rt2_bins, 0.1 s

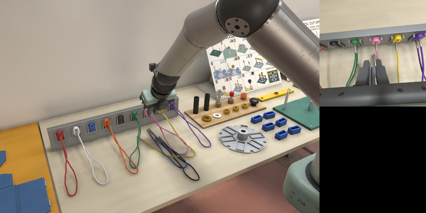R 295 -537 106, 0 -51 -86, -100 0 0, 13. Camera 663 232 606, -40 -77 -49, -89 46 0

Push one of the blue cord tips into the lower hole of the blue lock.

0 131 130 125 128 128 128 225
